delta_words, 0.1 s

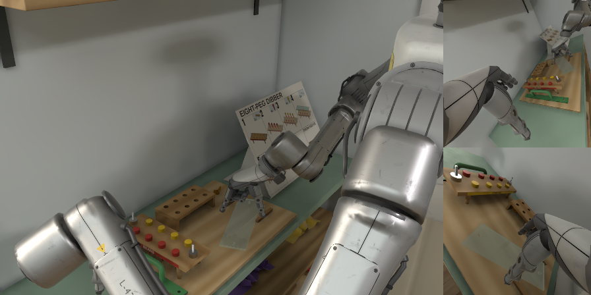R 71 698 1030, 0 100 0, -97 0 26, 68, tips 9 -6 134, 17 108 136, 6 47 80, -11 44 71. L -205 540 644, 6 93 35, 12 34 -93, 104, tips 9 10 133, 25 -112 135, 7 -113 135, -11 -113 131. Camera 759, 1 44 90, 100 -2 0

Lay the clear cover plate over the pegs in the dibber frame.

R right 0 tipaway 0 open 3t500498499i500503499m500500499r500500500 L right 0
